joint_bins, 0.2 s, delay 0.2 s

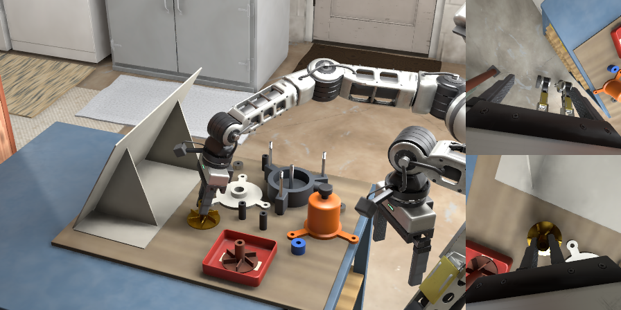R joints 98 29 -111 53 -81 67 28, 647 -273 53, 27 -2 -96, -8 -100 0, 21. L joints 128 44 -108 96 117 -97 49, 434 212 233, 0 0 -100, 0 -100 0, 110. Torso joints 349. Base. Camera 949 946 963, -25 -81 -52, -95 30 -1

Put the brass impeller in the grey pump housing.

147 143 124 159 127 138 151 0 128 128 128 127 128 128 128 255 127 128 128 128
